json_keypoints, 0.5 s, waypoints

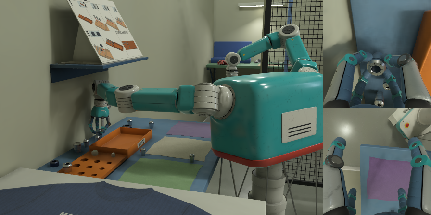R 434 -213 141, 0 0 -100, 0 100 0, 126, tips 0 -73 123, 72 0 123, 0 72 123, -72 0 123. L 640 433 35, 8 6 -99, -9 -99 -7, 26, tips 0 18 123, 20 0 123, 0 -21 123, -20 0 123. Base. Camera -801 1007 488, 82 -53 -22, -54 -84 -1
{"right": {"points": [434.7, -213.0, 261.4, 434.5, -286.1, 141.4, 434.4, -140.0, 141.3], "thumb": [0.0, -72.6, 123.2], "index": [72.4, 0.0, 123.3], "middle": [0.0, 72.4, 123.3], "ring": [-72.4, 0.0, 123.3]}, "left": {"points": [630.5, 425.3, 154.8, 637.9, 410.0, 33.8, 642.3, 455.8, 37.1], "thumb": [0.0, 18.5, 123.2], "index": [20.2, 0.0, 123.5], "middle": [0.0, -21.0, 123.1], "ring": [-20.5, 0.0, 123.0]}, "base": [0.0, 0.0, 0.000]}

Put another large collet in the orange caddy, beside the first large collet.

{"right": {"points": [434.2, -213.2, 261.5, 434.1, -286.3, 141.6, 434.1, -140.2, 141.5]}, "left": {"points": [624.3, 426.3, 191.8, 632.5, 418.4, 71.4, 635.5, 449.3, 73.6], "thumb": [0.0, 6.9, 117.8], "index": [2.3, 0.0, 115.0], "middle": [0.0, -3.8, 115.4], "ring": [-3.5, 0.0, 114.8]}, "base": [0.3, 0.0, 0.000]}
